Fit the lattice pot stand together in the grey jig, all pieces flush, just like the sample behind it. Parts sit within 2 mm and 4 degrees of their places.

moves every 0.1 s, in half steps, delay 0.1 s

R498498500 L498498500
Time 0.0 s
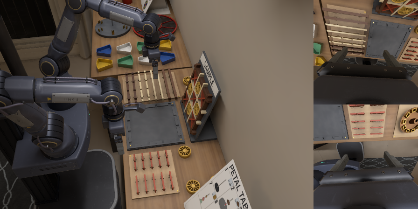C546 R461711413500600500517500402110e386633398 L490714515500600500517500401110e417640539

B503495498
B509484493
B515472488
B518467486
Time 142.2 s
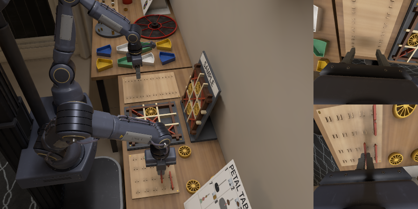C546 R496752409500600500600500506005e441645383 L469742543500600500517500402064e406636546

R470496597500524500500
R468496597502524500500
R468496597502524500500
R468498597500524500500
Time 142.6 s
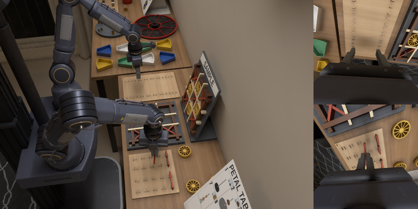C546 R490752428500600500599500490005e443643389 L469742543500600500517500402064e406636546

R468498599500524500500
R468498597502524502500
R468496597502526500500
R470496595500524500500
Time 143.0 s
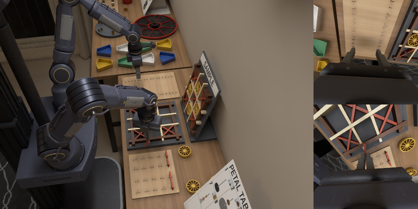C546 R483751449500600500596500472005e447643401 L469742543500600500517500402064e406636546

R470496599500524500500
R468498597502524500500
R468496597502524500500
R470496593502524500500
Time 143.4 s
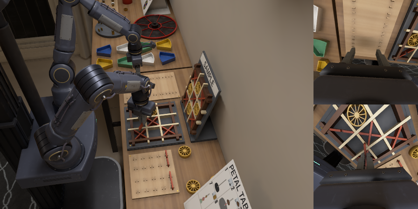C546 R476751470500600500589500455005e450643415 L469742543500600500517500402064e406636546

R471502589500522500500
R474510576500520500500
R486522545502512500500
R493528517
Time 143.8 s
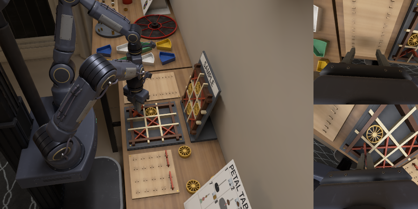C546 R470752489500600499581500441005e450646431 L469742543500600500517500402064e406636546

R498518502
R498506498
hold
hold
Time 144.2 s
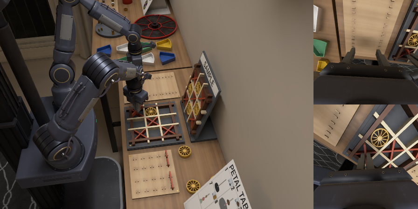C546 R470756492500600500580500439005e451648434 L469742543500600500517500402064e406636546

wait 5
R500500498500502500500
R498502498
R498506498
R498508498
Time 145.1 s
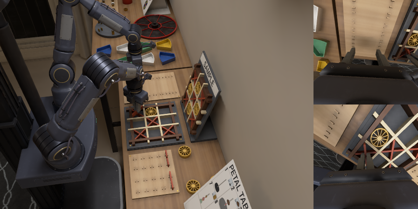C546 R470756492500600500579500439005e451648434 L469742543500600500517500402064e406636546

R498510498
R498512498
R500512498
R500512498
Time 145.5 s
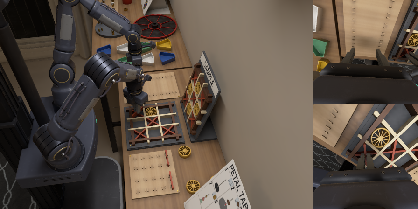C546 R470759492500600500579500439005e452649435 L469742543500600500517500402064e406636546

hold
hold
R498498498
hold
R498498498500500500517
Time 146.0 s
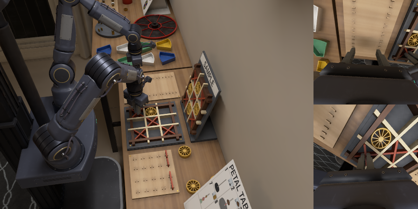C546 R470760492500600500579500439005e452649436 L469742543500600500517500402064e406636546

hold
hold
hold
hold
hold
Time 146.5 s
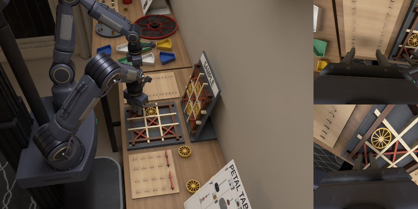C546 R470760492500600500579500439022e452649436 L469742543500600500517500402064e406636546

R500496498
R503476492500498500500e498494482
R508458481500494500500e495486464
R522466454500484498500e500488448
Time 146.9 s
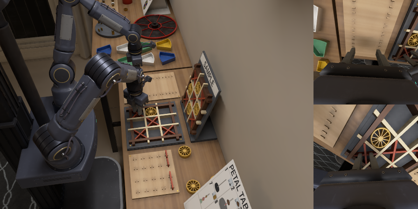C546 R470758491500600500579500439022e452649434 L469742543500600500517500402064e406636546

R538486425500474500500e506492433
R545498410500468500500e512498427
R546502406500466500500e510502427
R546504404500466500500
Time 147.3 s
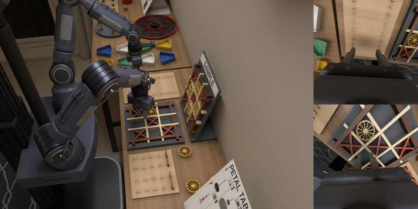C546 R479754475500600500590500457022e454647417 L469742543500600500517500402064e406636546

R546504406500466500500
R546504406500466500500
R546506406500466500500
R548504408500468500500
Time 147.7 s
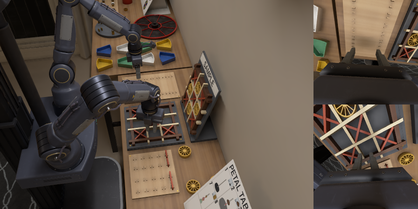C546 R488755457500600501598500478022e454648405 L469742543500600500517500402064e406636546

R548504406500468498500
R543504414500468498500
R539504418498470500500
R529502439498478500500
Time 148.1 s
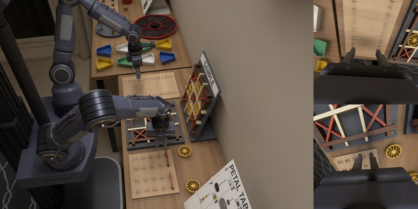C546 R499756438500600501600500502022e454650393 L469742543500600500517500402064e406636546

R519500462500486498500
R508500481
R501500494
hold
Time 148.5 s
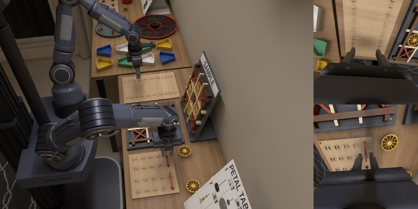C546 R504757428500600501599500514022e454652388 L469742543500600500517500402064e406636546

hold
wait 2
R498498502
hold
hold
